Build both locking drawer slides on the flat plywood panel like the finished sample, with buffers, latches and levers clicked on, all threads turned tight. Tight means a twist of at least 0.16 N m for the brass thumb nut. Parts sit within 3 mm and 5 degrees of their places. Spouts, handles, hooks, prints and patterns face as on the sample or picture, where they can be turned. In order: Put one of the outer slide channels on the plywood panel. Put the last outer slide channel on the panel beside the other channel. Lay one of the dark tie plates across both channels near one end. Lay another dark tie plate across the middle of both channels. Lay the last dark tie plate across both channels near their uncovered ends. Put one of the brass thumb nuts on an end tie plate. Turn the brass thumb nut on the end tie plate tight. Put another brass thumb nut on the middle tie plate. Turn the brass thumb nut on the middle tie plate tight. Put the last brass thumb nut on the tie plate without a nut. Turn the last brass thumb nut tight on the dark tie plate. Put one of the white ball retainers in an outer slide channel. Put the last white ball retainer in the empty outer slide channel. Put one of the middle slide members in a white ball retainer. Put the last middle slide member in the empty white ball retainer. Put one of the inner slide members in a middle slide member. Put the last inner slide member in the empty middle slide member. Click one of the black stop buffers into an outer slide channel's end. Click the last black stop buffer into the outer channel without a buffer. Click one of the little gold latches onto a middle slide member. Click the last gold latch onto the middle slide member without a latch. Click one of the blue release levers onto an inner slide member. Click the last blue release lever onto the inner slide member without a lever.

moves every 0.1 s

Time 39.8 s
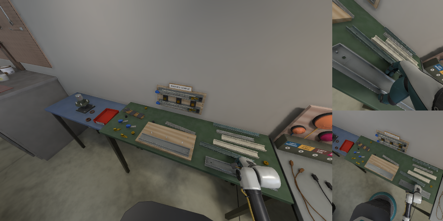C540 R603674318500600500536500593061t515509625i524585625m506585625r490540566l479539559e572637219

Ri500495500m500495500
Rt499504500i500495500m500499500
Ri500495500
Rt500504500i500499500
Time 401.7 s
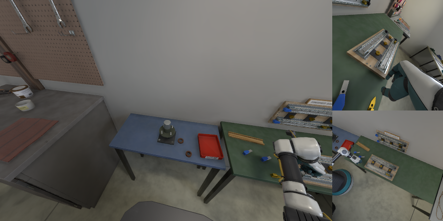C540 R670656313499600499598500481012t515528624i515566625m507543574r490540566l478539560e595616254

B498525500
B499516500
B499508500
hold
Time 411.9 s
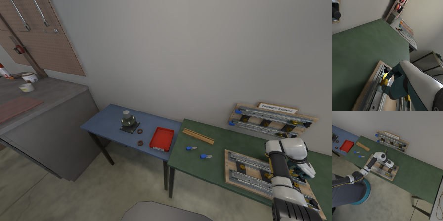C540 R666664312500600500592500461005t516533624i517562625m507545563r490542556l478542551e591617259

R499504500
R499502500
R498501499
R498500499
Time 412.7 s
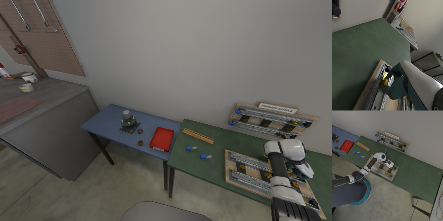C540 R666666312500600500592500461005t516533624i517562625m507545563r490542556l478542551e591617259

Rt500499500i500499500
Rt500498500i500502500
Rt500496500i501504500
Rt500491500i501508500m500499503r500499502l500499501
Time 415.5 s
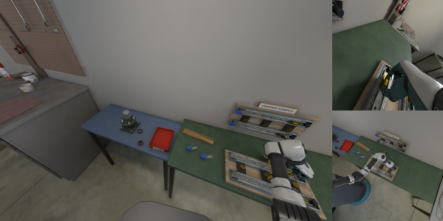C540 R667666313500600501593500463014t515526624i516568625m507543568r490540561l478540555e591618259

Rt499494501i499505501
Rt500498500m499501505r500500502l500500502
Rm500500502r500500502
Rm500500502r500500502l500500502
Rt500505500i500494500m500500501r500501503l501500502
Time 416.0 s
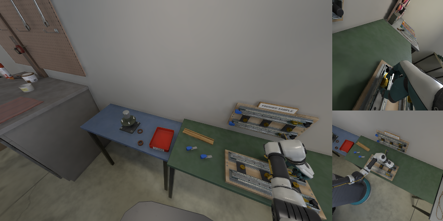C540 R667667313500600501593500463020t515523624i515572626m506543573r490540564l478539557e591617259

hold
Ri500494500
Rt500504500i500494500
Rt500504500i501494500
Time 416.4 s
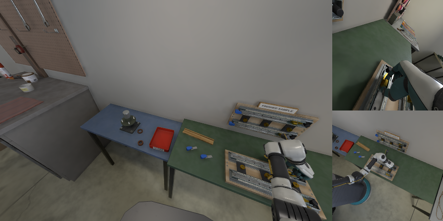C540 R667666313500600501593500463012t515528624i515566626m506543574r490541566l479539559e591617259

Ri500499499
Rt500504500
Rt500502499i501493498
Rt500507498i501488498m500500498r500500498l500500499
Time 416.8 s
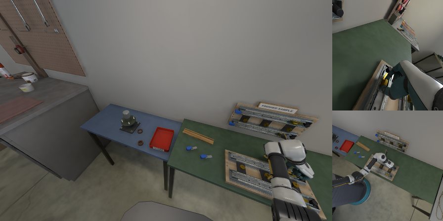C540 R667666313500600501593500463008t515531624i515564625m506543574r490541566l479539559e591617259

Ri502486497m500500497r500500497l500500498
Rt501509498m500500497
R498499499499500500500t501510497i502487496m500500497r500500497l500500498
Rt501512497i502486496m500500497r500500497l500500498
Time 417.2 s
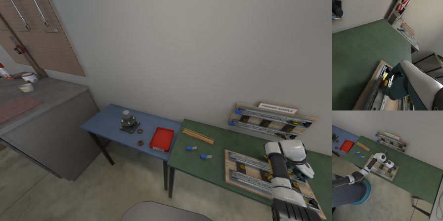C540 R667666313500600500593500463007t515531624i516561626m506544571r491541563l479540557e591617259

Rt501513496i502485495m500500497l500500498
Rt501514496i503484495m500500497r499500497l500501498
R498496499t501515495i503483494m500500497l500501498
R498494499
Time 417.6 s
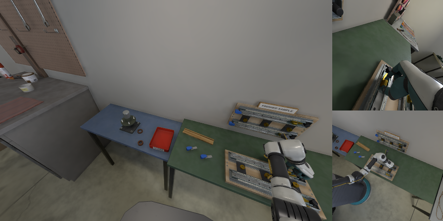C540 R667666312500600500593500463006t516531624i516561626m506544567r490540560l478540554e591617259

R499492500t501517494i502481493m500501498r500501498l500501498
R500492500t501518494i503480492m500501498
Rt501519493i503479492m500501498r500501498l500501498
R499495499
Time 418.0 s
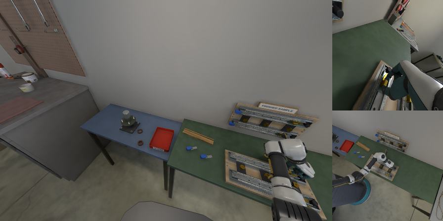C540 R667665312500600499593500463007t515531624i516561625m507545565r490541558l478541552e591617259

Rt502521493m500500498r500501498
R499496499
hold
R499498499
R500500498
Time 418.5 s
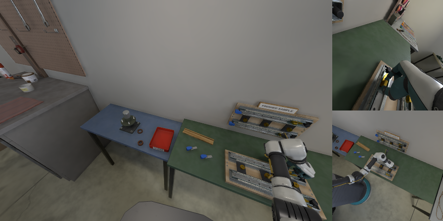C540 R667665313500600500593500463007t515531624i515560625m507545563r490542556l478542552e591617259

R500502498
R499502499
R499501499
hold
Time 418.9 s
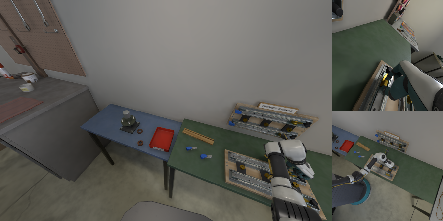C540 R667666312500600500593500463007t515531624i515560625m507545563r490542556l478542552e591617259

hold
Rt502516495i503484494r500501500l500500499
Rt501505499i501495499l500500499
Rt500499500i500501500r500499500l500500501
Rt500497500i500503500r500499500l500500501
Rt500497500i499504500
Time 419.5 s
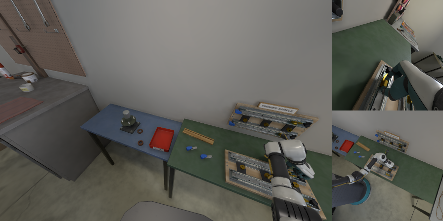C540 R667666312500600500593500463010t515529624i516562626m507545563r490542556l478542552e591617259

hold
hold
hold
R498497499i500502500m500500502r500500501l501499501
R498492499
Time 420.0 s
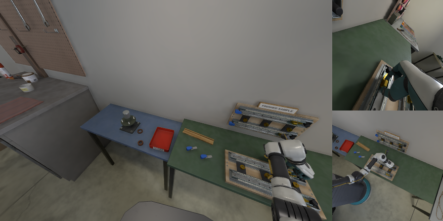C540 R667667312500600500593500463013t515527624i515565626m507545563r490542556l477542552e591617259

R499486499r500499502
R499477499t500501500m500498504r500500503l500500502
R499473499m500499504r500499504l501498503
R499476499m500498505l501499505
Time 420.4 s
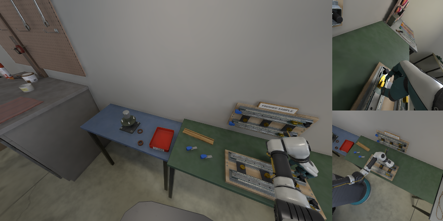C540 R667660312500600500593500463013t515527624i515567626m507543567r490541560l478540554e592617258

R499483500m500498504
R499490500m500499504r500500502l500500504
Rr500500502l500500502
Rr500500502
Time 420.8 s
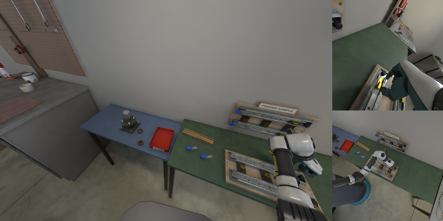C540 R667656312500600500593500463012t515528624i515567626m507542572r490541563l478539559e593616258

Rm500501501r500500502
Rm500501501r500500502
R494498499500499500500t500488500i500511500m500501501r500500502
R485498499500497500500t500487500i500512500m499501502
R471499500500495500500
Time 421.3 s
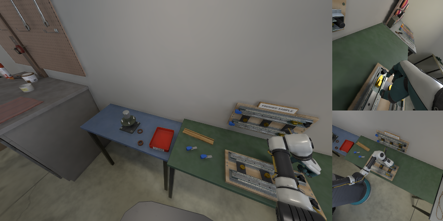C540 R665656312500600500594500465024t515520625i515575626m507543573r490540566l478539559e592617257

R457499500501492500500
R447498501501490500500
R443498501500489500500
R442499501500489500500
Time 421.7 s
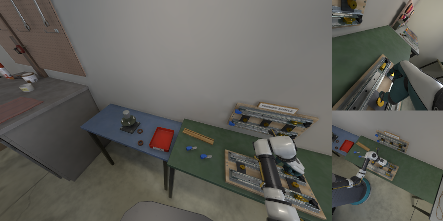C540 R644656313501600500598499478031t515515624i515579626m506543574r490540566l478539559e585626249

R443499501500489501500
R447499501500490501500
R452499502500491501500
R462499501499493500500
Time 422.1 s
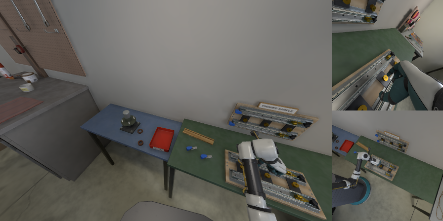C540 R625656314500600501600500491031t515515624i515579626m506543574r490540566l478539559e573634245

R474499501
R486499500500498500500
R494499500
hold
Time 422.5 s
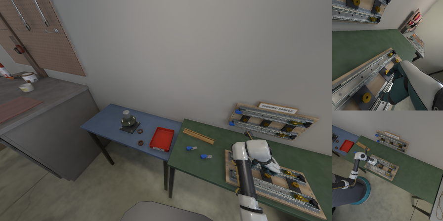C540 R620656313500600500600500494031t515515624i515579626m506543574r490540566l478539559e567636244

hold
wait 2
R499499501
hold
hold
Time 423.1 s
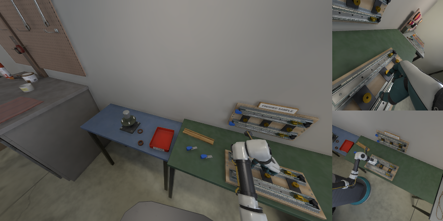C540 R620656314500600500600500494031t515515624i515579626m506543574r490540566l478539559e567636245

hold
B500501500
B500507504
B499520511
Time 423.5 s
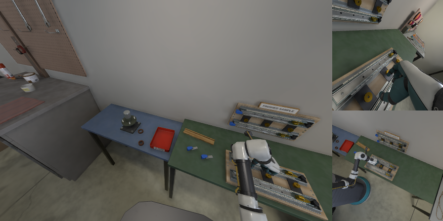C540 R619657314500600500600500494031t515515624i515579626m506543574r490540566l478539559e566636245

B499534520
B498546526
B498553530
B497557532
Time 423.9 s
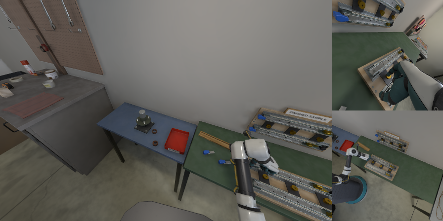C540 R618656314500600500600500494031t515515624i515579626m506543574r490540566l478539559e565636245

B497555532
B498550529
B498542525
B499530518
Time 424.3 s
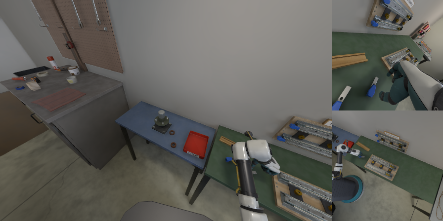C540 R621656314500600500600500494031t515515624i515579626m506543574r490540566l478539559e570636244

B499517510
hold
hold
hold
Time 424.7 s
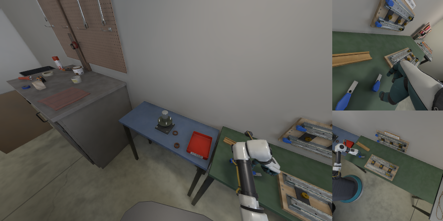C540 R620656314500600500600500494031t515515624i515579626m506543574r490540566l478539559e568636245

hold
hold
hold
hold
